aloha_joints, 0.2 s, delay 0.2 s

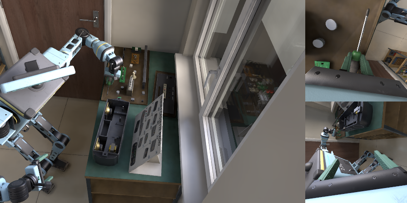R joints 111 87 -68 111 147 -80 -3, 398 -316 237, -5 84 -54, 43 -47 -77, 106. L joints 110 100 -87 118 -85 90 -50, 303 502 40, -20 -8 -98, -91 -37 21, 25. Torso joints 334. Base. Camera 943 -758 1461, -15 65 -75, 92 36 13
[1.912, 1.753, -1.520, 2.066, -1.478, 1.574, -0.880, 0.23, 1.942, 1.527, -1.185, 1.929, 2.573, -1.391, -0.060, 0.96, 0.334, 0.000, 0.000, 0.000]

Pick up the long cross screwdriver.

[1.970, 1.723, -1.365, 2.084, -1.329, 1.738, -0.679, 0.14, 1.974, 1.467, -1.112, 2.016, 2.475, -1.323, -0.245, 0.91, 0.334, 0.000, 0.000, 0.000]
